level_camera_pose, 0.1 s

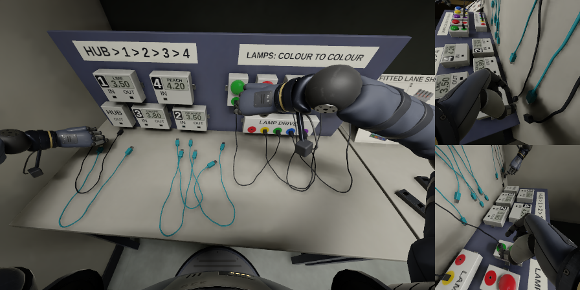R 92 258 367, 6 67 74, -100 0 7, 18, tips 15 24 124, 15 70 125, 7 44 74, -10 40 66, -21 39 59. L -504 448 431, -5 67 74, -100 0 -7, 18, tips 15 -23 124, 15 -70 125, 7 -43 74, -10 -40 66, -22 -39 59. Base. Head 0 48. Camera 1322, 0 74 67, 100 0 0
R523565342506567574400500507018t500500500i500500500m500500500r500500500l500500500 L374612358495567574400500493018t500500500i500500500m500500500r500500500l500500500 B500500500 E500500

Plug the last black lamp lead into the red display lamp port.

R523565342506567574400500507019 L377612369504567574400500506018m500500499r500500499
